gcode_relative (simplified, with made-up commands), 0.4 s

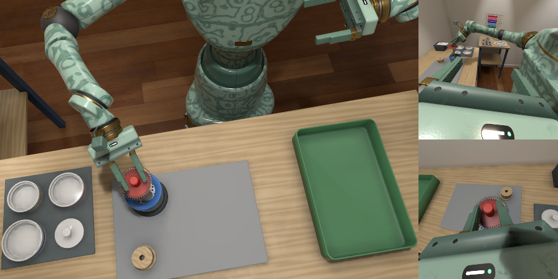R 648 -336 220, 73 32 -61, 40 -92 0, 35. L 343 113 372, 3 -98 -17, -99 -1 -13, 110. Camera 851 -173 1001, -35 3 -94, 8 100 0

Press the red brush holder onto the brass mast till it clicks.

T1 G91 G1 X-5.4 Y-4.6 Z10.0
T2 G91 G1 X0.0 Y0.1 Z0.0
